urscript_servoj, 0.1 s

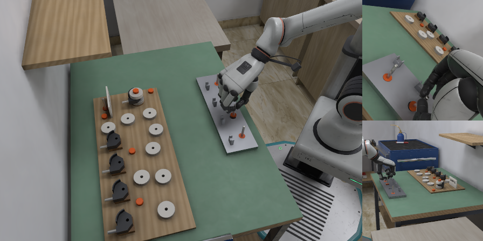R joints 91 -13 142 41 57 -121, 205 -345 54, 9 -4 -100, 92 -39 9, 0, tips 24 54 154, 26 78 156, 9 62 98, -14 58 87, -30 57 79. Torso joints 384. Base. Camera 889 -112 827, -53 -36 -77, -55 84 -1
servoj([1.5950, -0.2265, 2.4750, 0.7158, 0.9957, -2.1167])
rq_move(255)
set_thumb([0.024, 0.054, 0.154])
set_index([0.026, 0.078, 0.156])
set_middle([0.009, 0.062, 0.098])
set_ring([-0.014, 0.058, 0.087])
set_little([-0.030, 0.057, 0.079])
set_torso([0.384])
set_base([0.000, 0.000, 0.0000])

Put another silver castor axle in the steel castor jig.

servoj([1.5871, -0.2231, 2.4728, 0.7201, 0.9899, -2.1106])
rq_move(254)
set_thumb([0.024, 0.055, 0.154])
set_little([-0.030, 0.057, 0.080])
